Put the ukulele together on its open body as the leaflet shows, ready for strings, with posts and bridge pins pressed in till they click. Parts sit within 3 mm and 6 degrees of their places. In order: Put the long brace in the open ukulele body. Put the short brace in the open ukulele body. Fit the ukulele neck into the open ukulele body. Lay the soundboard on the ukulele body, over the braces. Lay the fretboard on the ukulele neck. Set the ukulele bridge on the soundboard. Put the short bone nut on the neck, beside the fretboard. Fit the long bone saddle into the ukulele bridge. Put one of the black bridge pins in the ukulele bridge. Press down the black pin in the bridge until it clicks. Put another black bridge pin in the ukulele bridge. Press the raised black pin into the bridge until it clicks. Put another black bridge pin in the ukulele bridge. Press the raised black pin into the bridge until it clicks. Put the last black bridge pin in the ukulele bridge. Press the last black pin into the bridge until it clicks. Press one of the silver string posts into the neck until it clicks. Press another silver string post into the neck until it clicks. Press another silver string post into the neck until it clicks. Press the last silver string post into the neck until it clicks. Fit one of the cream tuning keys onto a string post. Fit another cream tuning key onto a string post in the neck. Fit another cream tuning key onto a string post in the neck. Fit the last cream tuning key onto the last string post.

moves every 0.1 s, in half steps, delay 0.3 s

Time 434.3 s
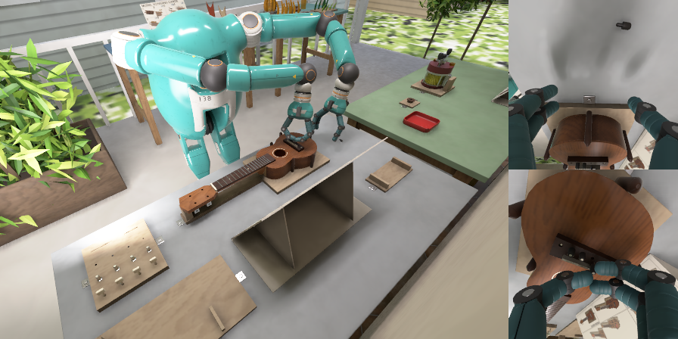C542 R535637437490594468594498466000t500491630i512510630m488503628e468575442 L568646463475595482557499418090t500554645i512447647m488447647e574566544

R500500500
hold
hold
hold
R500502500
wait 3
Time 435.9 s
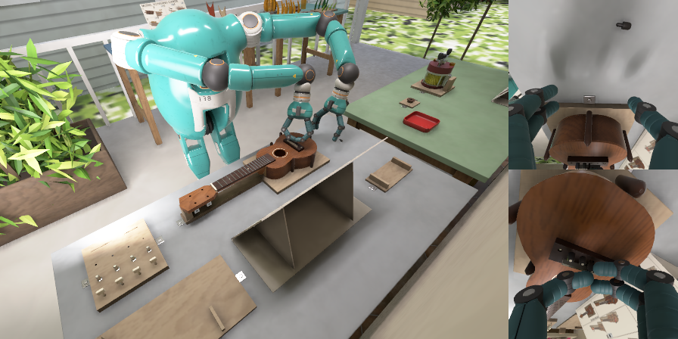C542 R535637438490591460594496466000t500492630i512508629m488504629e469576444 L568646463475595482557499418090t500554645i512447647m488447647e575566544

R500500502488500501500
R500502502488500499500
R500502502488500499500
R500500502488500501500
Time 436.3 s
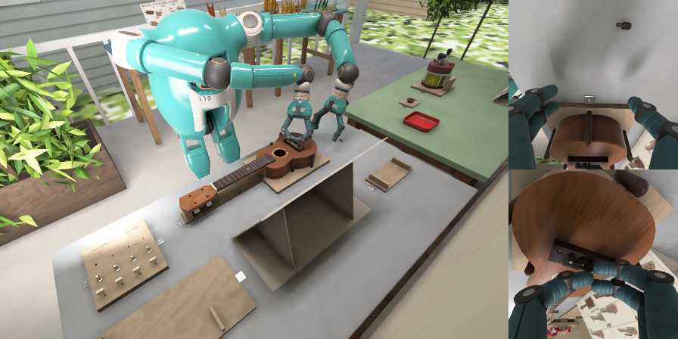C542 R535637438489587452594493466000t500492629i512508629m488505629e470576448 L568646463475595482557499418090t500554645i512447647m488447647e575566544

R500502502488500501500t500501499i500497499m500499500
R500502502490500499500
R500500500494500499500
hold
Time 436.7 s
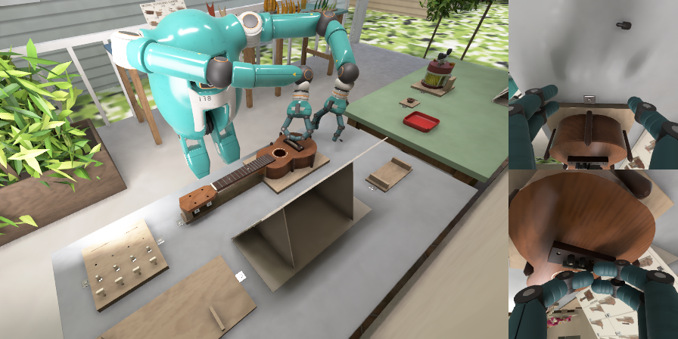C542 R535637438489582444594490467000t500492629i512508629m488505629e471576451 L568646463475595482557499418090t500554645i512447647m488447647e575566544

hold
R500502500
hold
hold
